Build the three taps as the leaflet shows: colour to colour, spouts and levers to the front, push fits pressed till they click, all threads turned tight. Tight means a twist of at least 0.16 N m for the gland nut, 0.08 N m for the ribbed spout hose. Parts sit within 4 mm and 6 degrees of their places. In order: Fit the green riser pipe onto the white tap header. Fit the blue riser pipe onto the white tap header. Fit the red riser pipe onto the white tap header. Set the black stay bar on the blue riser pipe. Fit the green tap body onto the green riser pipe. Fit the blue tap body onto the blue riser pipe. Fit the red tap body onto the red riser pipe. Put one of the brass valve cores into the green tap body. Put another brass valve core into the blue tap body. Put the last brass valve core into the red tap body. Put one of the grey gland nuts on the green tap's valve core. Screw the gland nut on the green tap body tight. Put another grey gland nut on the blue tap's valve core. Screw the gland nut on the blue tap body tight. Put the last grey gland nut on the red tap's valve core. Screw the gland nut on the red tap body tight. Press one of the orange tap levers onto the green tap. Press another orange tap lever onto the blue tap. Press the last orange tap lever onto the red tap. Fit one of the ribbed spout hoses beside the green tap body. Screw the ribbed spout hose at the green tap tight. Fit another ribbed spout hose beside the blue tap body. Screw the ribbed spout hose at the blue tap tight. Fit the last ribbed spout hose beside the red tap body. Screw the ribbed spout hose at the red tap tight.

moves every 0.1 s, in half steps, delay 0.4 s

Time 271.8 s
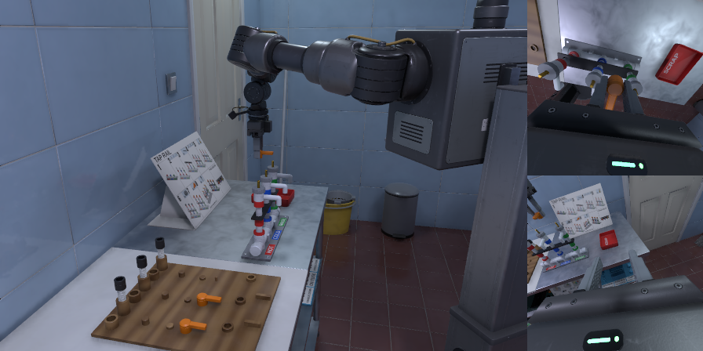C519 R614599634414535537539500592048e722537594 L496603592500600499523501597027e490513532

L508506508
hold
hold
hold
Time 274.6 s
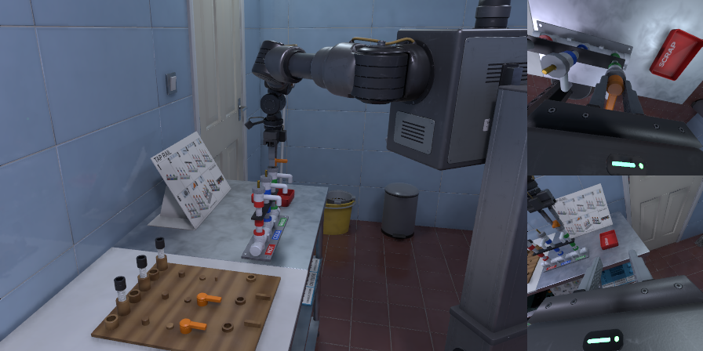C519 R615599633414534537539500592048e722537594 L506614602500600501522499598027e505523545

L497504503
hold
hold
hold
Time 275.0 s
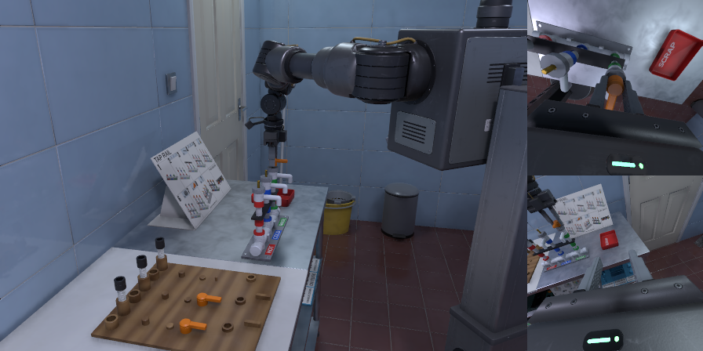C519 R615598633413534537539499592048e722537594 L506614602499600501522499598027e505523545

L500504500
hold
L498500500
L498498500
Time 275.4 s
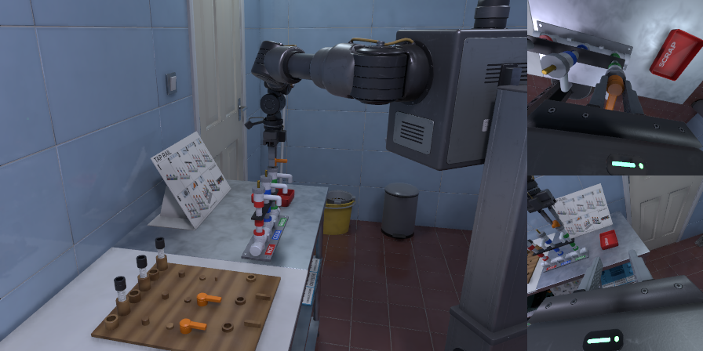C519 R614599633414534537539500592048e722537594 L506614602500600501522500598027e505523545

hold
hold
hold
L500496500
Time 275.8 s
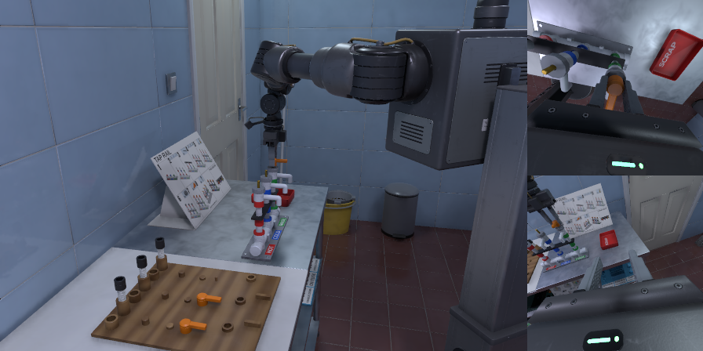C519 R614599633414534537539500592048e722537594 L506614602500600500522500598027e505522545

hold
L500494500
hold
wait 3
L500498498
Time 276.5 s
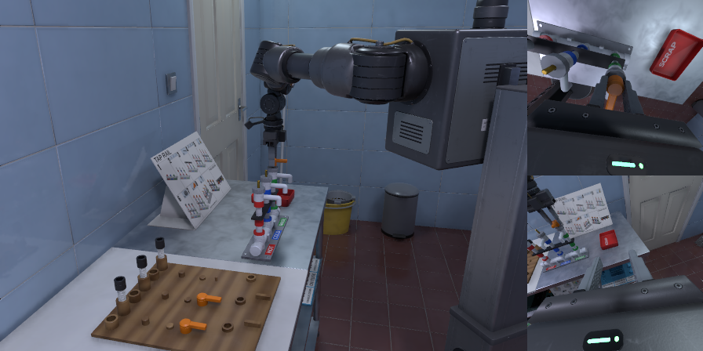C519 R614599634414535537539500592048e722537594 L506614602500600500522500598027e505522544

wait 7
L500500500500500500515
hold
hold
hold
hold
hold
L500496498
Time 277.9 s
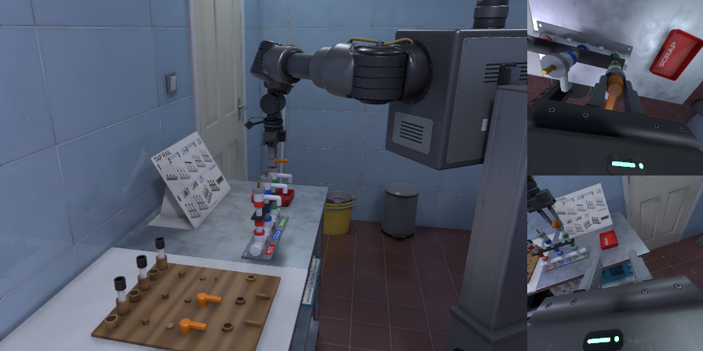C519 R614599633414534537539500592048e722537594 L506614602500600501522500598037e505522544

L500480498
L498464498
L493450494
L488446487
L475442472
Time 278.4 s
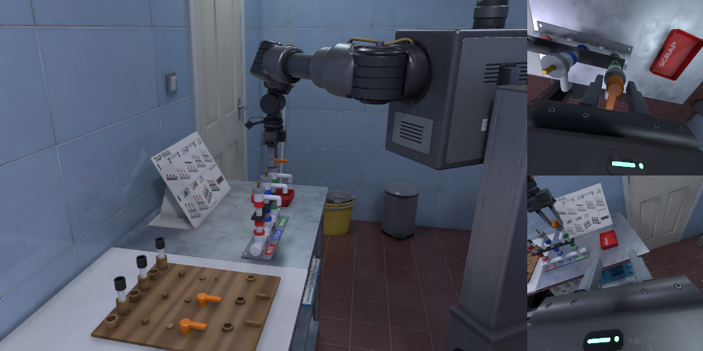C519 R614599634414535537539500592048e722537594 L506613602500600500522500598042e505522544

L462446457e454446459
L444458437e437450441
L433476420e427466429
L425496404e418486415
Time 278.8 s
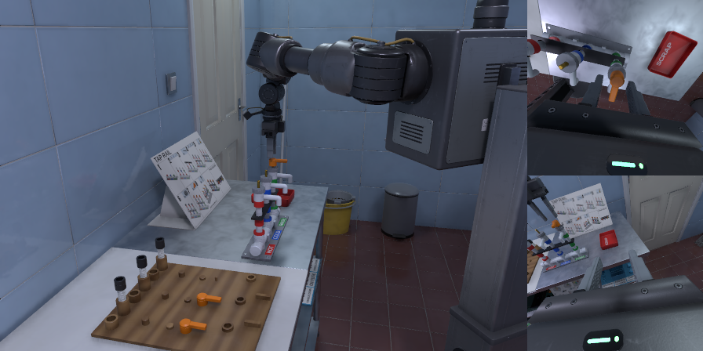C519 R614599634414534537539500592048e722537594 L505604601499600501522499598042e502517542

L421510395
L421522391
L428530388
L437538386498500500500
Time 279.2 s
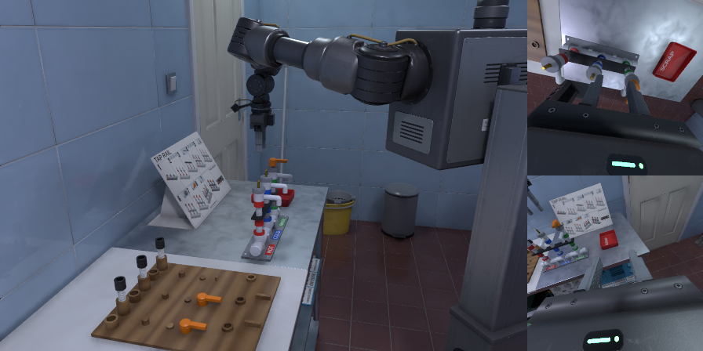C519 R614599634414534537539500592048e722537594 L496597590499600501522499598042e490508532

L445544386
L453554385
L460562385
L465568386500502500500
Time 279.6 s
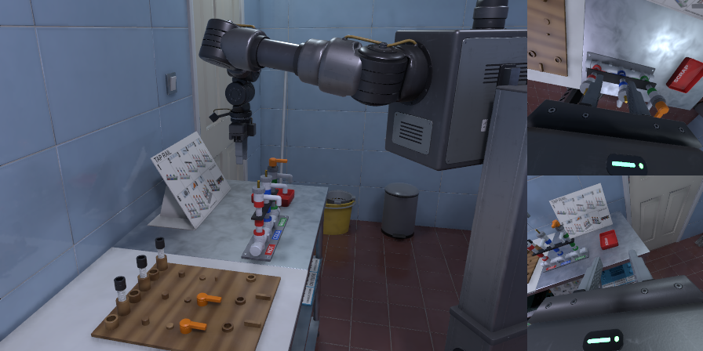C519 R614599634414535537539500592048e723537594 L479601566500600501522499598042e475509512

L471570387
L475574388
L479576389
L481578389
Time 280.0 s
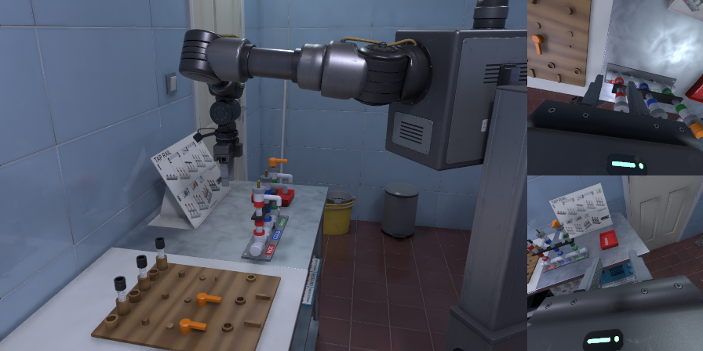C519 R614599634414534537539500592048e723537594 L471611547500600500522500598042e465515492

L481578389
L481580387e503538413
L479578389500500500500
L480578387
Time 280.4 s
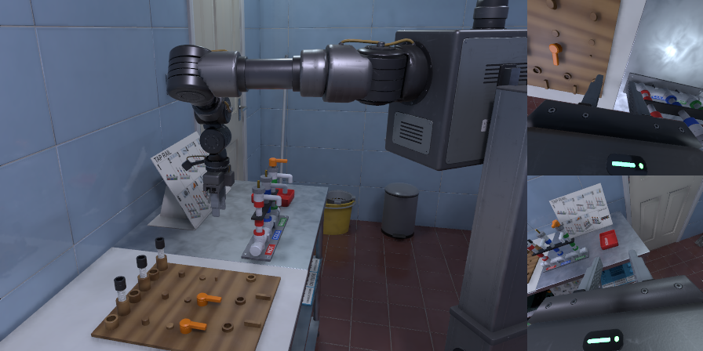C519 R614599633414535537539500592048e723537594 L466627522500600500523500597042e461523473

L480574393
L484566404
L486556421
L490542441
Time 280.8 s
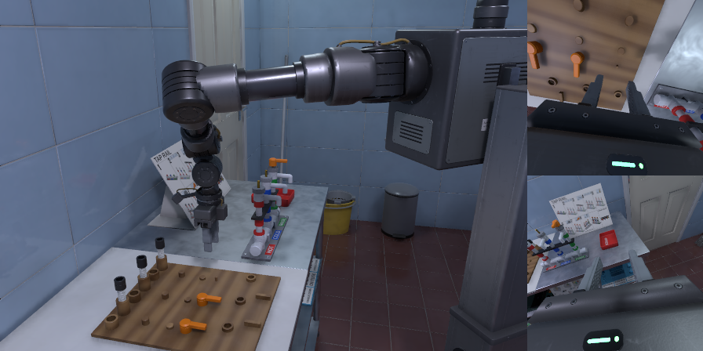C519 R614599633414535537539500592048e722537594 L462643500500600500523500597042e461530457

L492528459
L496514479
hold
hold
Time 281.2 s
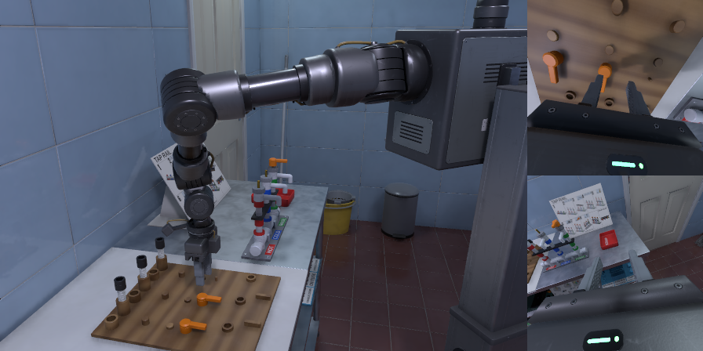C519 R614599633414535537539500592048e722537594 L459654484500600500523500597042e463533449

hold
hold
hold
hold
L500506500
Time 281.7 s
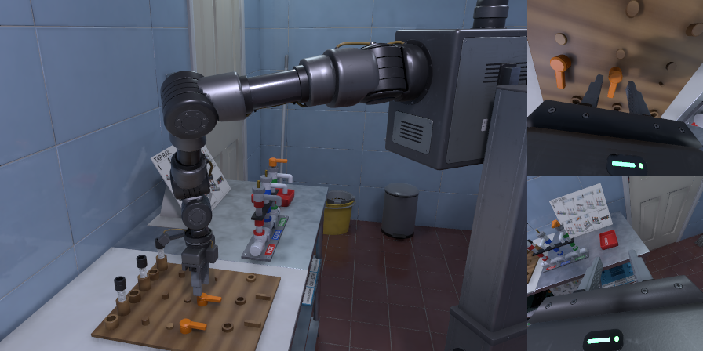C519 R614599634414535537539500592048e722537594 L458658479500600500523500597042e463534447

L502514500e501514504
L502524500e502524509
L500532500500502500500
L500534500
L500534500
L500526500
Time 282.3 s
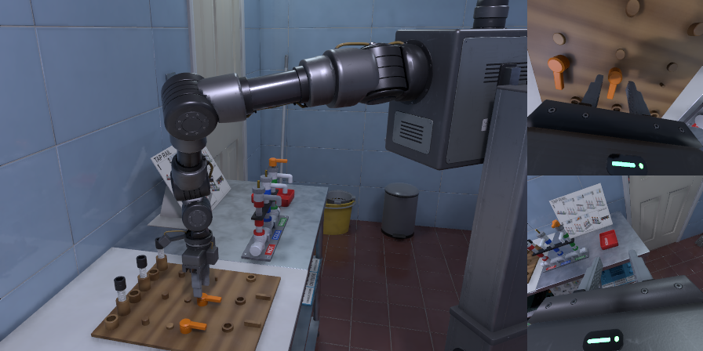C519 R614599634414535537539500592048e722537594 L458660479500600500523500597042e463535448

L500520500
L500510500
hold
L500500500
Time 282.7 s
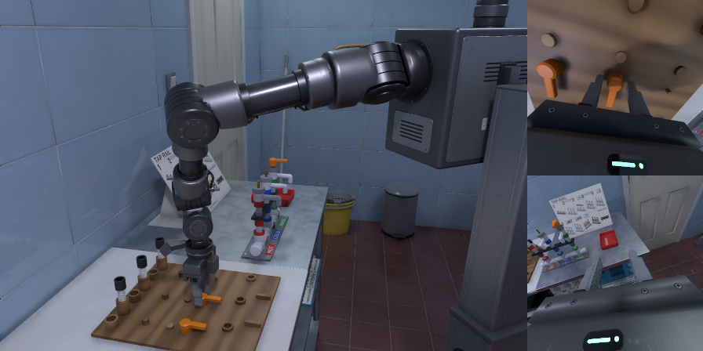C519 R614599634414535537539500592048e722536594 L458665479500600500524500597042e464540451

hold
hold
hold
L500500500500500500460
L500500500500500500460
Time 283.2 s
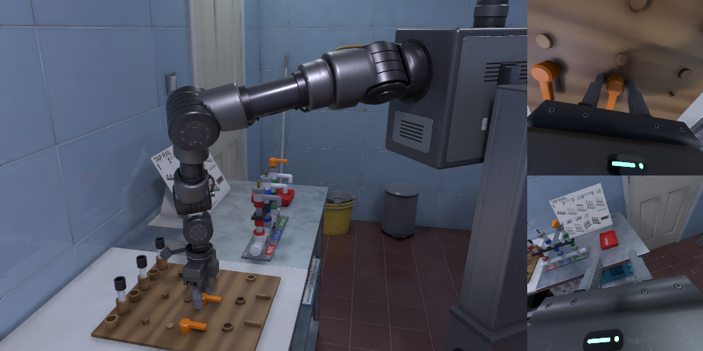C519 R614599633414535537539500592048e722536594 L458668479500600500524500597042e464542452

L500500500500500500461
hold
L500498500
L500486500
L502470500
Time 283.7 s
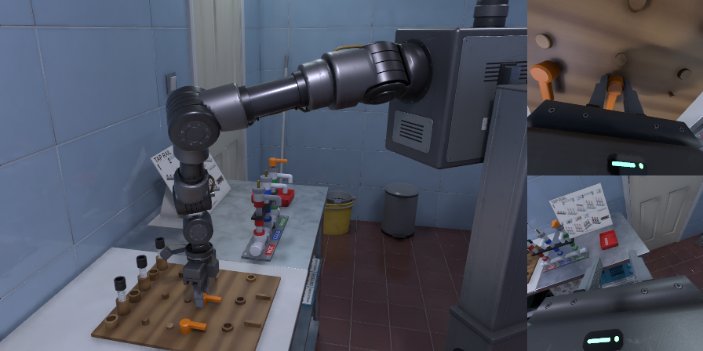C519 R614599634414535537539500592048e722536594 L458668479500600500524500597027e464542453

L502452509
L504436519
L506420536
L507410553
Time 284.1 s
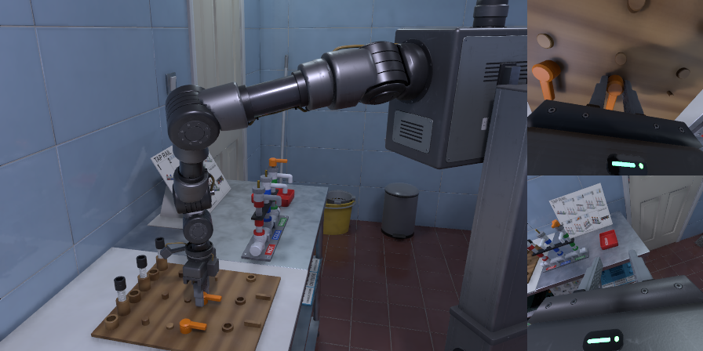C519 R614599634414535537539500592048e722536594 L458667479500600500524500597027e464541452

L509404572
L514404587
L515406600
L516410606
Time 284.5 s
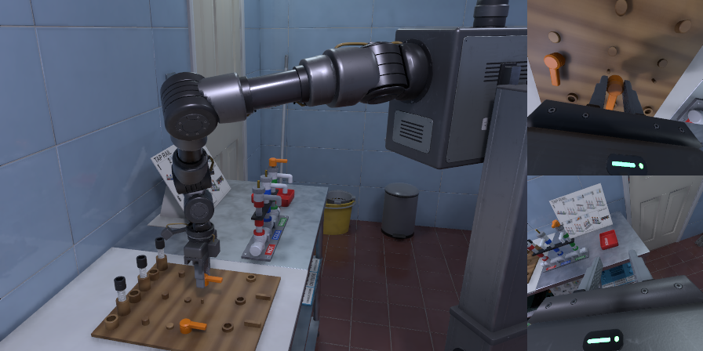C519 R614599633414534537539500592048e722536594 L459653483500600500524500597027e463535447

L515410610e490482576
L517412608e492478584
L519412609e495474589
L526416608e498470594
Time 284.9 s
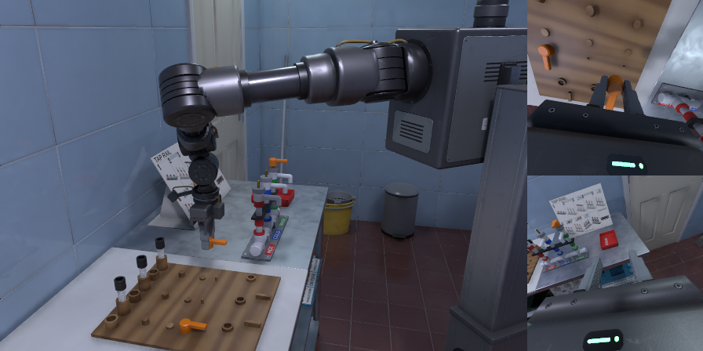C519 R614599633414534537539500592048e722536594 L461635500500600500524500597027e463530449

L531424611e507456602
L539430613e516436616
L549442613e524434618
L559454613e533442620
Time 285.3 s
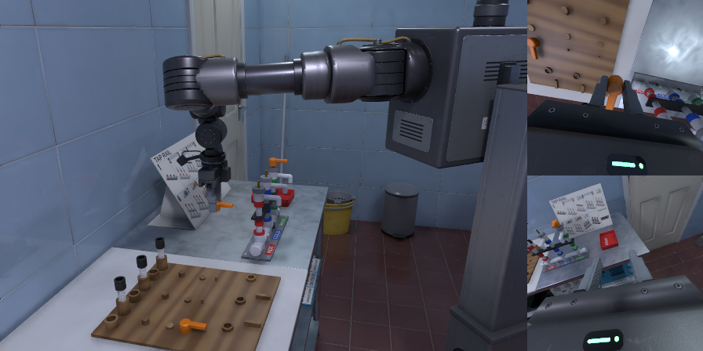C519 R614599634414534537539500592048e722536594 L464620519500600500524500597027e461526464

L571474607500498500500e540462615
R500498500 L579484607e547478615
L585502600e550496609
L584514592e554506602
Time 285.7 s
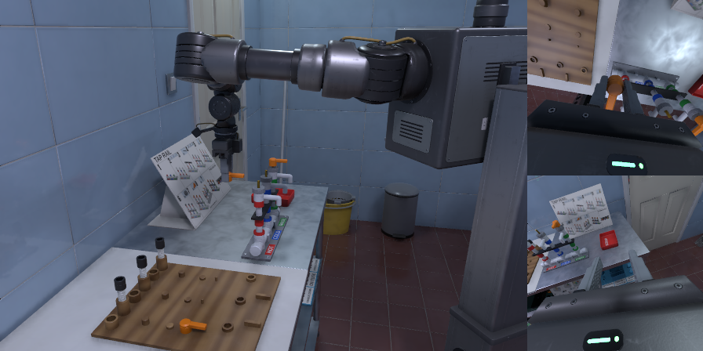C519 R614599634414534537539500592048e722536594 L473605544500600500524500597027e463516485

L576522576
L563522561
L546518543
L529514529
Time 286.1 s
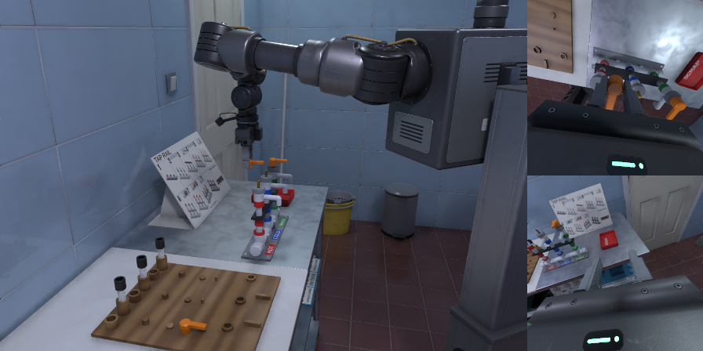C519 R614599634414534537539500592048e722537594 L488603564500600500523500597027e472510507

L514508513
hold
hold
hold
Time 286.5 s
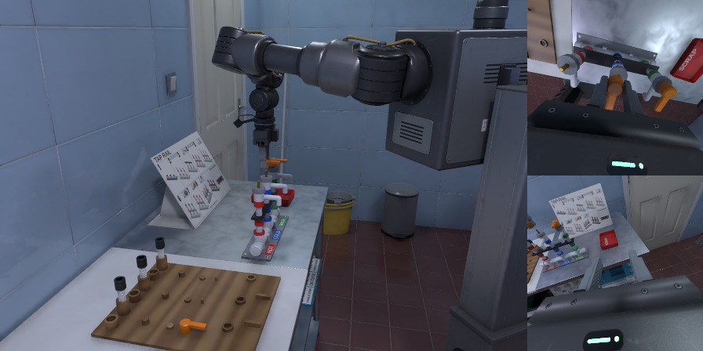C519 R614599634414534537539500592048e722537594 L500607575500600500523500597027e481513522

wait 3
L498502500
L498506500
L498512500500498500500
L500514500
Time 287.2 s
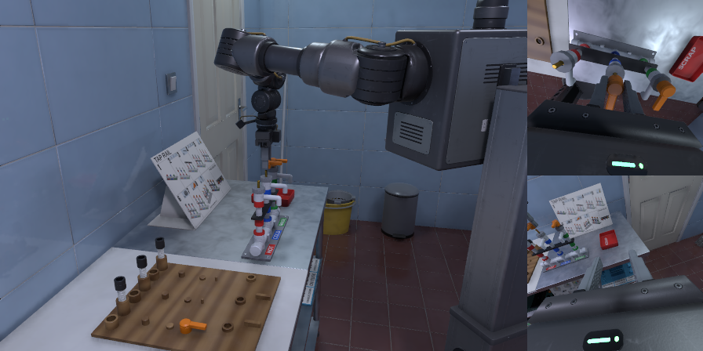C519 R614599634414535537539500592048e722537594 L501607577500600500523500597027e482514524

L500514500
L500512498
L500512498
L500512500
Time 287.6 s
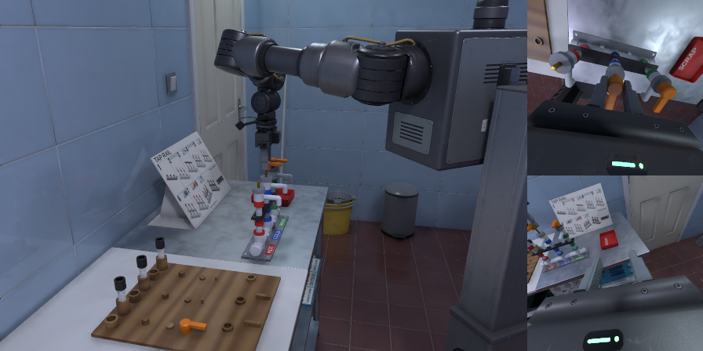C519 R614599634414535537539500592048e723537594 L500609577500600500522500597027e482515524

L500512500
L500512500
L500512500
L500512500
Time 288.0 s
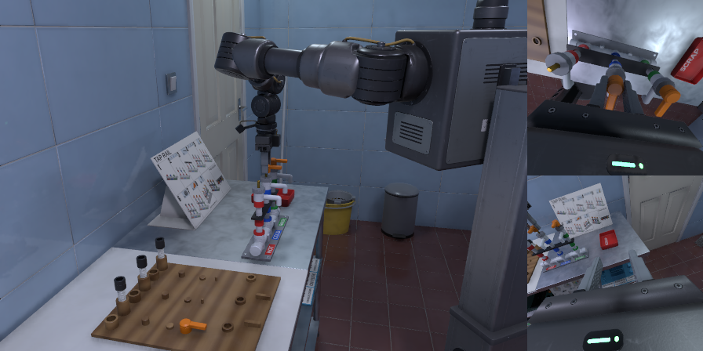C519 R614599634414535537539500592048e722537594 L500611576500600500522500598027e482516524

L500516498
L500520498
L498526500
L498530500
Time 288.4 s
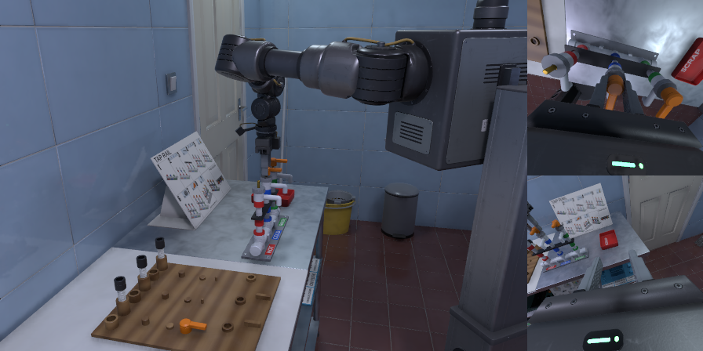C519 R614599633414534537539500592048e722537594 L500613577500600500522500598027e482518524

L498534500
L498538500
L495504503
L498504502
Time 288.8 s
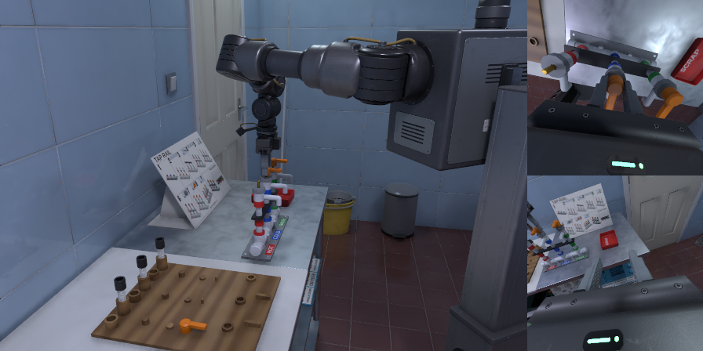C519 R615599633414534537539500592048e722537594 L500614577499600501522499598027e482518525

hold
hold
hold
hold
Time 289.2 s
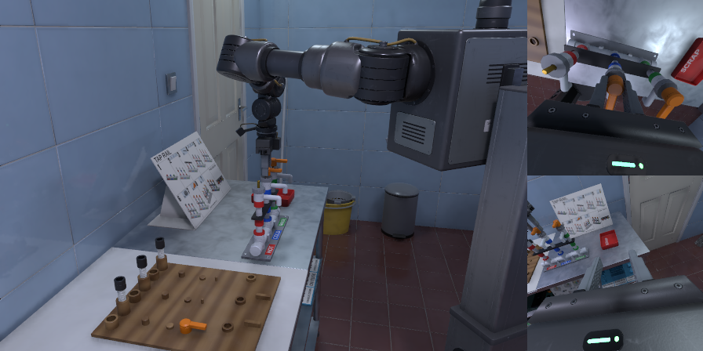C519 R615599633414534537539500592048e722537594 L500614577500600500522500598027e483519525

L498504500
hold
L500500500
L500498500
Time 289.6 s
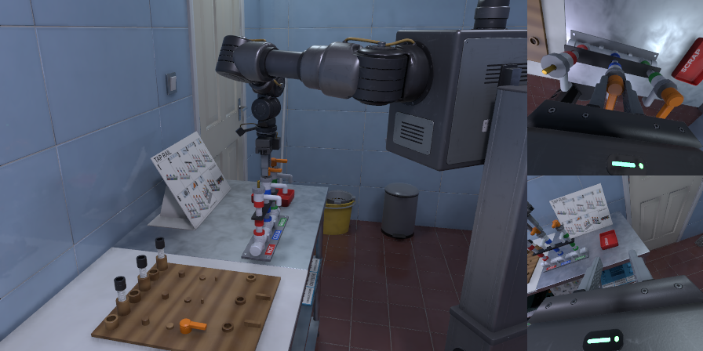C519 R614599633414534537539500592048e723537594 L500614577500600500522500598027e482519525

hold
L500496500
hold
hold
L500500500
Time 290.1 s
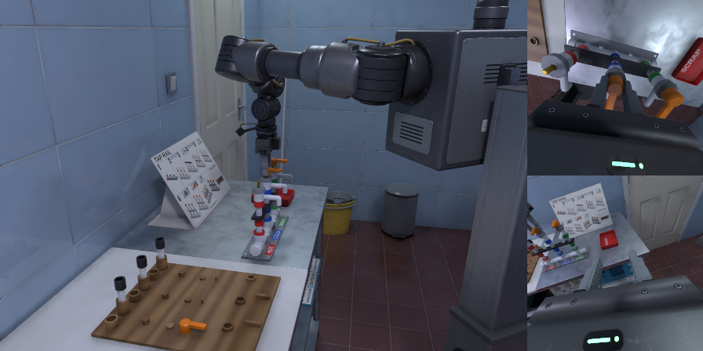C519 R614599634414535537539500592048e723537594 L500614577500600500522500598027e482518524

hold
hold
hold
L500500498500500500515
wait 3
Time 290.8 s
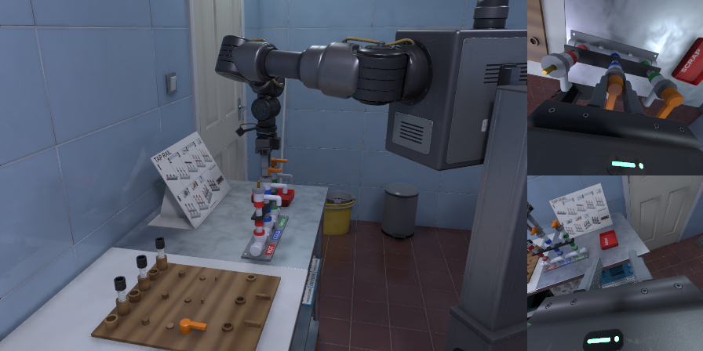C519 R614599633414534537539500592048e723537594 L500614577500600500522500598027e482518524

L500494500
L500480500
L498464498
L496452491
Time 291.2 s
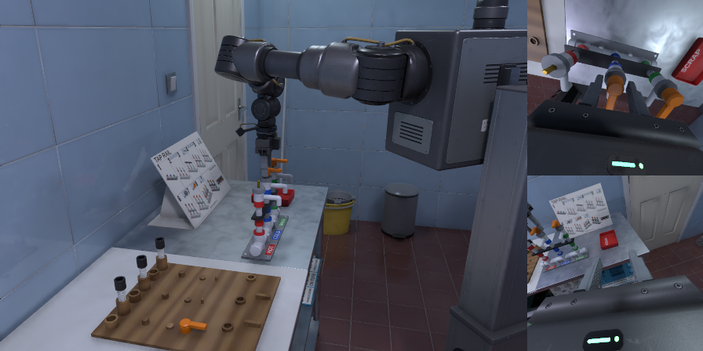C519 R614599634414535537539500592048e723537594 L500614576500600500522500598042e482518524

L492446480
L487442464e481452465
L477448444e471450447
L468464421e460460428
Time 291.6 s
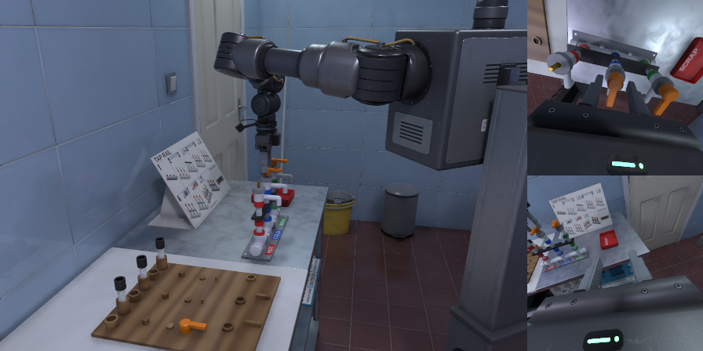C519 R614599634414535537539500592048e723537594 L500609576500600500522500598042e482516524

L460482401
L455500388
L453514379498502500500
L451526377
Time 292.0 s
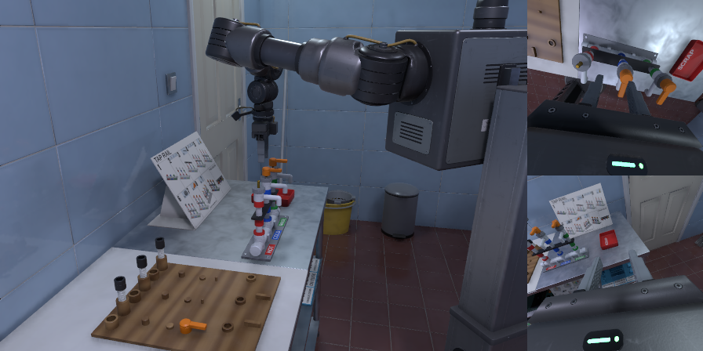C519 R614599634414534537539500592048e723537594 L497599568500600501522500598042e478508517

L453532379
L454538382
L456546384
L455556386
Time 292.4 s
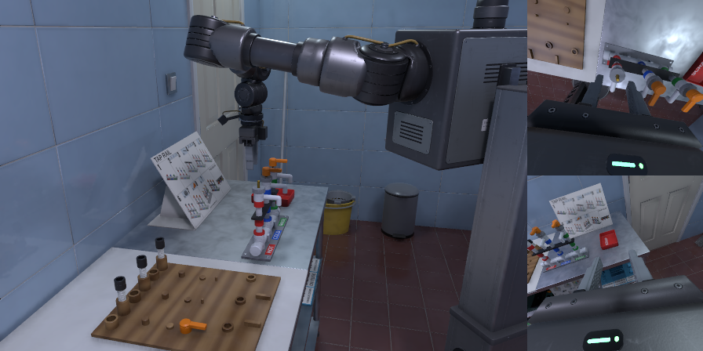C519 R614599633414534537539500592048e722537594 L488599546500600500523500597042e468507497

L457562388500500500500
L458568393
L458572393
L459574397
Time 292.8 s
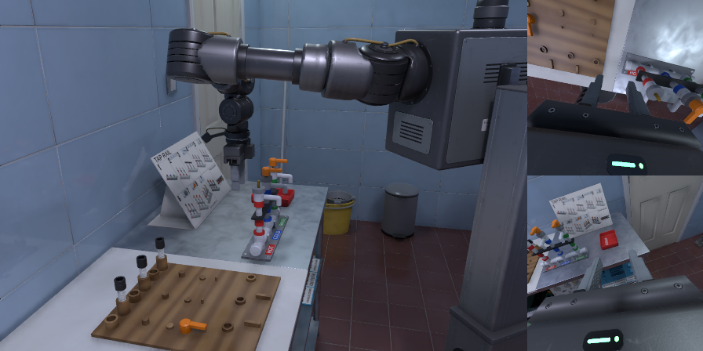C519 R614599634414534537539500592048e722537594 L480606526500600500523500597042e462514473

L461576397
L461578397500500500500
L459578397
L459576399
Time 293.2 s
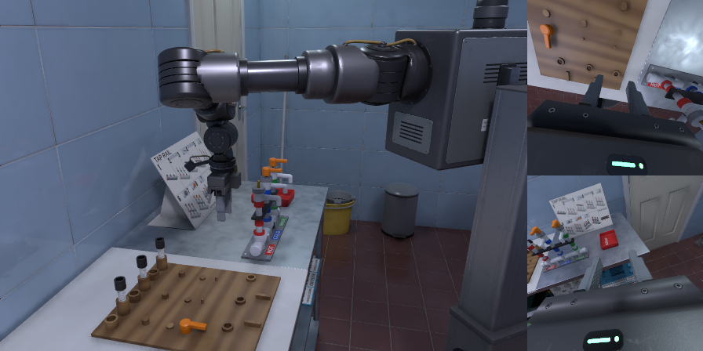C519 R614599633414535537539500592048e722537594 L471621502500600500523500597042e462522452

L459578397
L459578399
L460574401
L465564415500502500500
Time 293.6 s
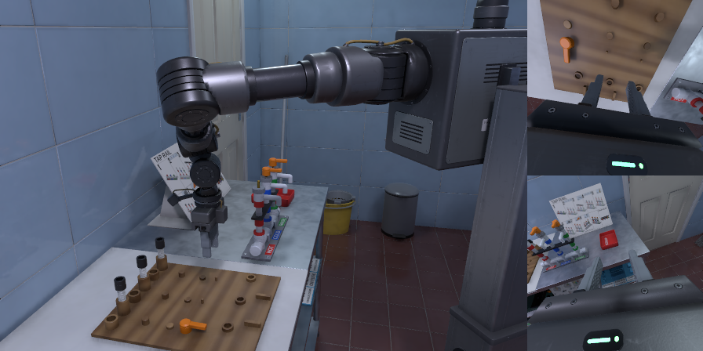C519 R614599633414535537539500592048e722537594 L463636482500600500523500597042e465527436

L474550433
L480536451
L487526466
L494514482
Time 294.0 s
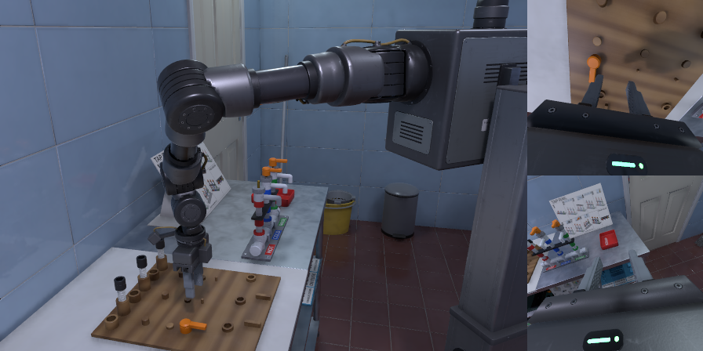C519 R614599633414535537539500592048e722537594 L456649465501600500523500597042e467528431

hold
hold
hold
hold
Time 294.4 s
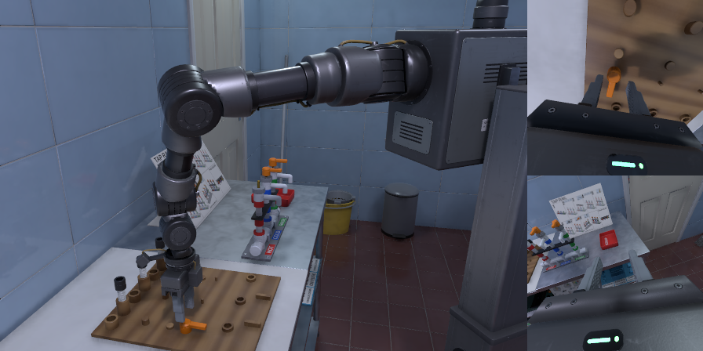C519 R614599634414535537539500592048e722537594 L452658453501600500524500597042e466530434

hold
hold
L502500500
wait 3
L500506500
L500512500
L500522500500500502500
L500528500
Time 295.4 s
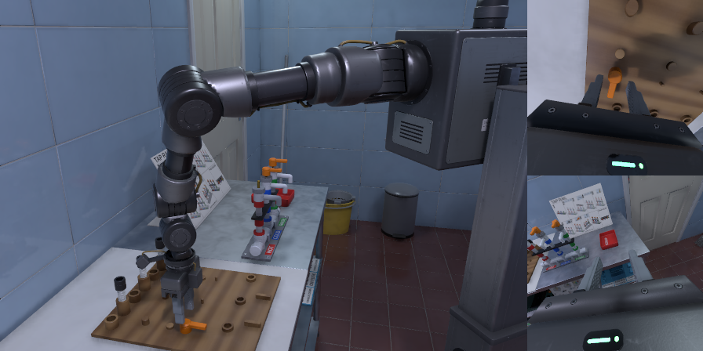C519 R614599633414535537539500592048e722537594 L452658453501600500524500597042e466530435

L502532502e497524524
L502532500502498500500e498528518
L500528498e499526514
L500520500e499518512
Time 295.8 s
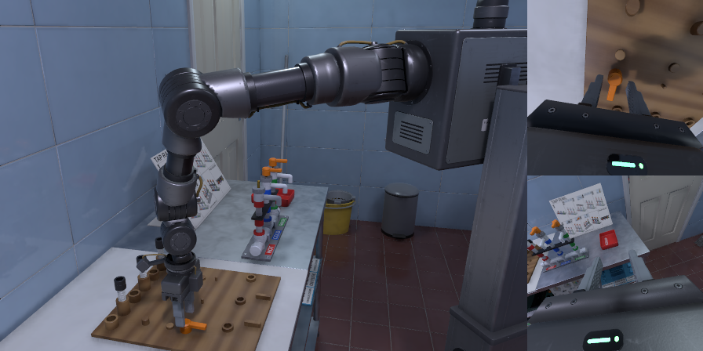C519 R614599633414535537539500592048e722537594 L452661453500600500524500597042e465531437

Le501508504
hold
hold
L500500500
